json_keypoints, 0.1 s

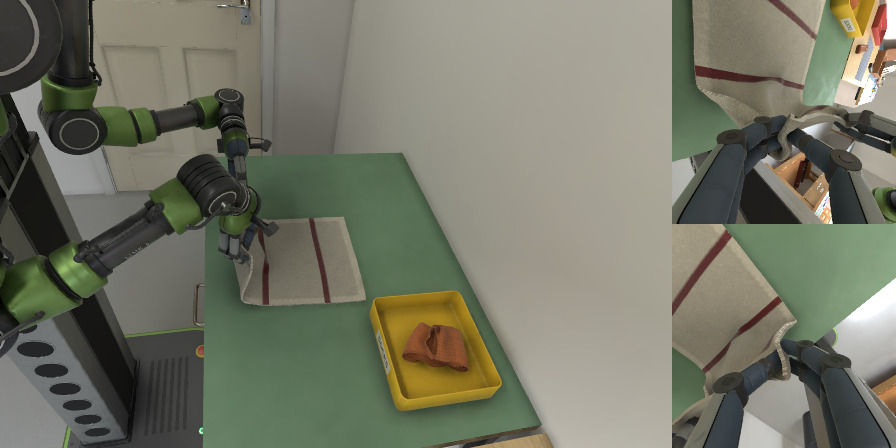R 298 -74 1000, 0 0 -100, -62 -78 0, 0, tips 0 -5 145, 12 4 147, -12 5 147. L 307 114 989, 5 -72 -69, 8 -69 72, 0, tips 0 9 145, 12 -4 146, -12 -6 146. Base. Camera 290 -653 1664, 23 68 -70, 97 -21 12
{"right": {"points": [297.7, -73.5, 1120.3, 304.1, -66.0, 1000.3, 291.7, -81.7, 1000.3], "thumb": [0.0, -5.4, 145.4], "index": [11.5, 4.3, 146.6], "middle": [-11.5, 4.8, 147.2]}, "left": {"points": [301.7, 200.5, 1071.9, 308.2, 107.1, 996.2, 306.7, 120.8, 981.7], "thumb": [0.0, 9.3, 144.7], "index": [11.5, -4.1, 146.2], "middle": [-11.5, -6.1, 145.6]}, "base": [0.0, 0.0, 0.000]}

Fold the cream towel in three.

{"right": {"points": [273.1, -75.5, 1097.0, 279.3, -67.7, 977.0, 267.3, -84.0, 977.1], "thumb": [0.0, 26.5, 123.7], "index": [11.5, -20.6, 131.6], "middle": [-11.5, -21.8, 132.0]}, "left": {"points": [293.5, 197.7, 1053.2, 285.9, 107.0, 974.3, 283.1, 121.3, 960.6], "thumb": [0.0, -21.6, 125.0], "index": [11.5, 19.5, 132.4], "middle": [-11.5, 16.2, 132.4]}, "base": [-0.1, -0.2, 0.000]}
